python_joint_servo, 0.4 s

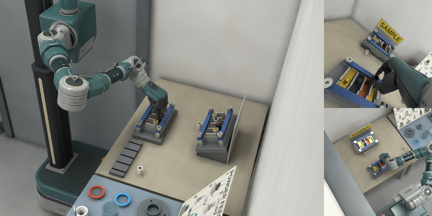R joints 92 50 -103 128 41 -76 89, 497 -94 115, 8 0 -100, 100 -1 8, 7, tips 16 32 124, 16 62 125, 6 45 63, -10 43 56, -22 42 51. Torso joints 633. Base. Camera 909 -1338 1170, -24 74 -63, 94 34 5
arm.servo_j([1.603, 0.866, -1.790, 2.242, 0.720, -1.327, 1.545])
arm.gripper.move(0.007)
arm.move_thumb(0.016, 0.032, 0.124)
arm.move_index(0.016, 0.062, 0.125)
arm.move_middle(0.006, 0.045, 0.063)
arm.move_ring(-0.010, 0.043, 0.056)
arm.move_little(-0.022, 0.042, 0.051)
torso.move(0.633)
base.move(0.000, 0.000, 0.000)

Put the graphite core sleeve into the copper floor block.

arm.servo_j([1.580, 0.863, -1.799, 2.238, 0.691, -1.321, 1.556])
arm.gripper.move(0.000)
arm.move_thumb(0.017, 0.041, 0.121)
arm.move_index(0.017, 0.054, 0.123)
arm.move_little(-0.021, 0.041, 0.051)
